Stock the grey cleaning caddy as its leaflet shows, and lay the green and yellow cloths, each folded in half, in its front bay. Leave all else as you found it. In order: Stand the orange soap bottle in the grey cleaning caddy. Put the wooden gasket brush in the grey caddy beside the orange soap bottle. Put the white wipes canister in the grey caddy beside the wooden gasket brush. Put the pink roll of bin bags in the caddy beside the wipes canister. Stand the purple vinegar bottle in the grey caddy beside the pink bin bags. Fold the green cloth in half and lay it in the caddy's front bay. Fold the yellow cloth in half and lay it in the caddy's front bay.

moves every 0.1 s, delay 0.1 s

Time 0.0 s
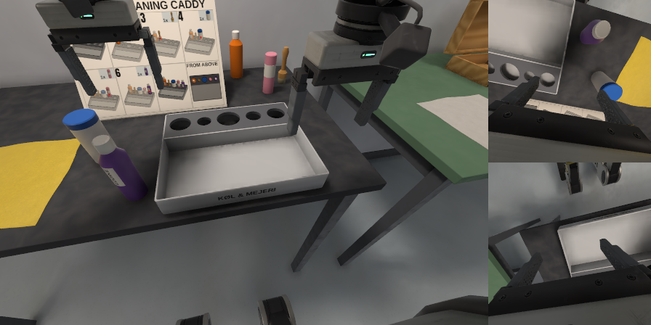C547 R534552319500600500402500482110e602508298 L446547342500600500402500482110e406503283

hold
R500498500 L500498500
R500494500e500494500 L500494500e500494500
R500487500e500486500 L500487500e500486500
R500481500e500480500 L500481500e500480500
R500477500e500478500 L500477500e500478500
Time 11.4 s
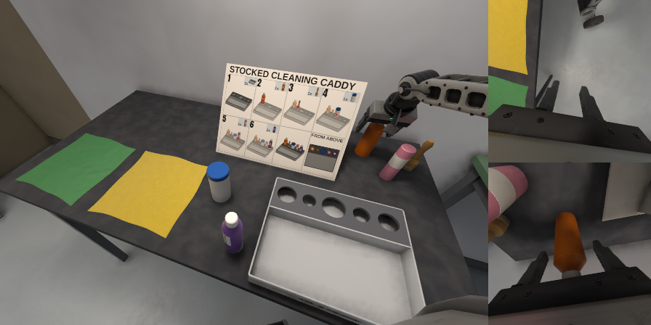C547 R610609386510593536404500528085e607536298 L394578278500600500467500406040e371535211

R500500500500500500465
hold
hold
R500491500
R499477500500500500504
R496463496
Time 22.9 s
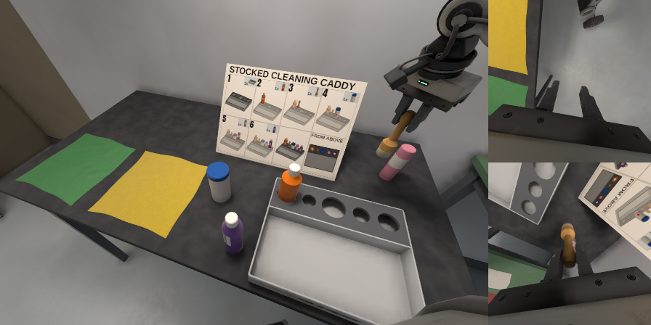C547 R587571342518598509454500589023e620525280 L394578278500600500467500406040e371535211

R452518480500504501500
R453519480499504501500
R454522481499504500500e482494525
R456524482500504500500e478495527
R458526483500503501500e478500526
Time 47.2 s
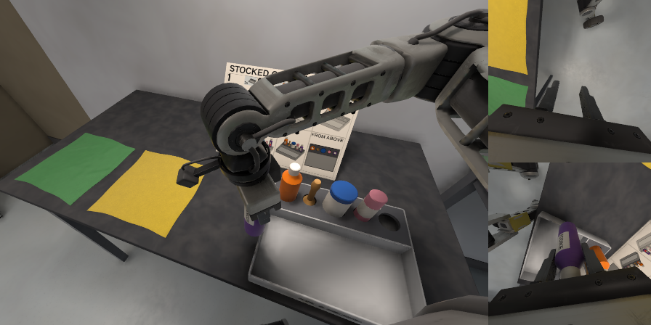C547 R509586302518598507465500594045e568525319 L394577278500600500467500406040e371535211

R549475505
R550478505
R551480505
R552482505
R553484505
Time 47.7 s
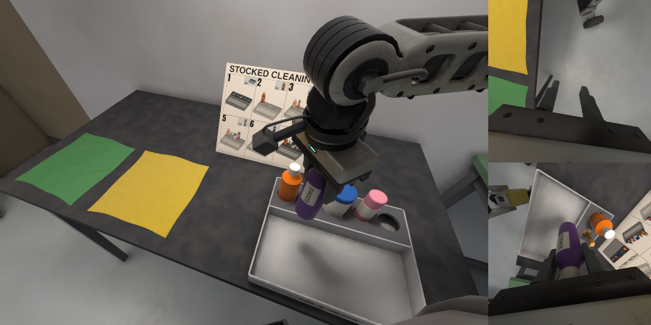C547 R536573305518598507465500594045e598521305 L394578278500600500467500406040e371535211

R554486505
R554489505
R555493506
R555496506
R554503506
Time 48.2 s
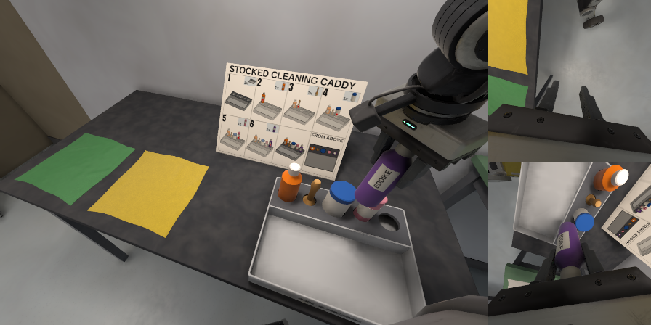C547 R565566307518598507465500594045e621527278 L394578278500600500467500406040e371535211

R553511506
R546521505
R535532503
R521542502e502507477 Le501500500
R509548501e501505487
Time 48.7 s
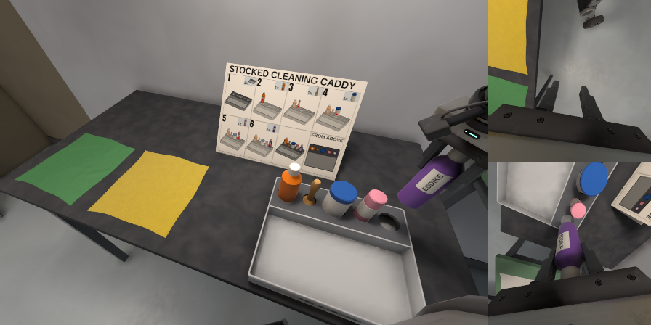C547 R589575309518598507465500594045e628533254 L394577278500600500467500406040e371535211

R503545501
R501536500
R500522500500499500500
R500509500
hold
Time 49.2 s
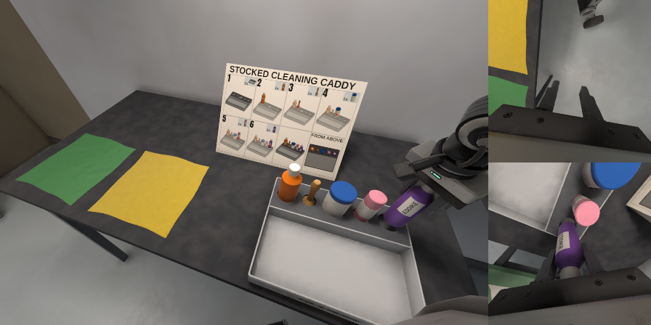C547 R592595310518598507465500594045e628534251 L394578278500600500467500406040e371535211

hold
R500500500
R500502500
R500504501500500501500
R500505501
R500505500
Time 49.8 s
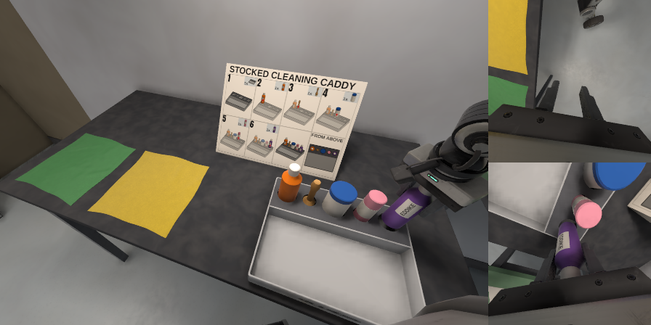C547 R592597310518598507465500594045e628534251 L394578278500600500467500406040e371535211

R500505499
R500505499
R500505500
R500505501
R499505500
